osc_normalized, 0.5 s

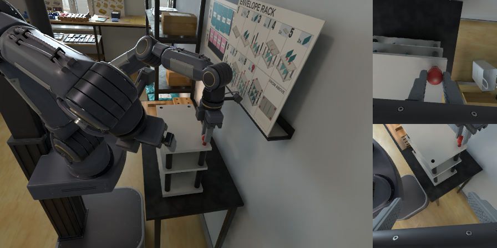R 263 -374 445, 27 52 -81, 89 -46 0, 110. L 468 -210 309, 0 0 -100, 1 -100 0, 25. Base. Camera 250 -751 772, 21 78 -59, 98 -19 9

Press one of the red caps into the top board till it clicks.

[0.000, 0.000, 0.000, 0.000, 0.000, 0.000, -1.00, -0.001, 0.004, -0.056, 0.000, 0.000, 0.000, 1.00, 0.000, 0.000, 0.000]
